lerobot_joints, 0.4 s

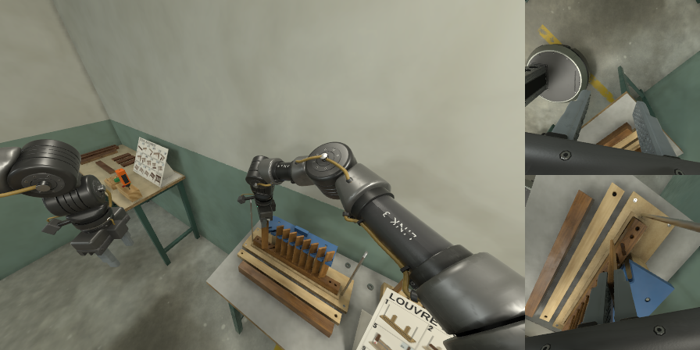R joints 96 -5 -129 55 -60 26 61, 629 -65 252, 0 -1 -100, 100 9 0, 6. L joints 118 50 -119 118 -76 13 -120, 460 352 383, 0 0 -100, 100 -9 0, 52. Torso joints 940. Base. Camera 139 -7 834, 82 -9 -56, -11 -99 0
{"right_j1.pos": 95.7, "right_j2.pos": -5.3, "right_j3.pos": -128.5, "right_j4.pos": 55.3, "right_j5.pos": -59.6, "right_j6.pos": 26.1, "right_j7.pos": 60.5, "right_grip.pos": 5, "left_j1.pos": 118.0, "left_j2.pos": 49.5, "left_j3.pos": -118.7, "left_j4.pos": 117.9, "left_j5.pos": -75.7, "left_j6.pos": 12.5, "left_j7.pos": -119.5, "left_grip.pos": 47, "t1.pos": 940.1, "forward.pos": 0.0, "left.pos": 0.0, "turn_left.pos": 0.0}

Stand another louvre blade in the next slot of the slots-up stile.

{"right_j1.pos": 96.3, "right_j2.pos": -1.0, "right_j3.pos": -128.0, "right_j4.pos": 59.3, "right_j5.pos": -59.2, "right_j6.pos": 23.9, "right_j7.pos": 59.5, "right_grip.pos": 0, "left_j1.pos": 118.0, "left_j2.pos": 49.6, "left_j3.pos": -118.8, "left_j4.pos": 117.9, "left_j5.pos": -75.7, "left_j6.pos": 12.5, "left_j7.pos": -119.6, "left_grip.pos": 47, "t1.pos": 940.1, "forward.pos": 0.0, "left.pos": 0.0, "turn_left.pos": 0.0}
